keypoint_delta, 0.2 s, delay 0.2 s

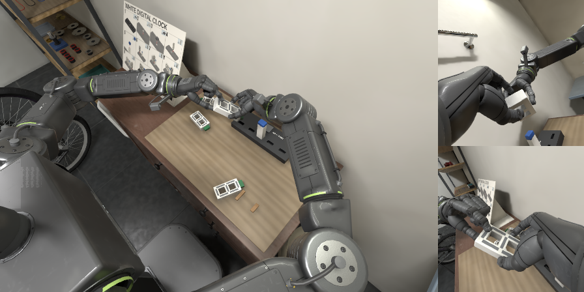R -6 479 422, -81 58 4, 7 3 100, 24, tips 12 14 104, 13 64 105, 5 37 53, -8 35 47, -18 35 42. L -49 455 427, 74 59 -32, -61 79 3, 20, tips 13 -17 104, 13 -62 105, 5 -36 62, -8 -34 56, -18 -33 50. Base. Camera 696, -8 85 53, 100 9 0

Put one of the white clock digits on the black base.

R503501499500500515498500485t502517497i502482496m500500501r499501500l500500500 L503501499505492500494506501t500493500i499506500m500500500r500500500l500500500 B500500500
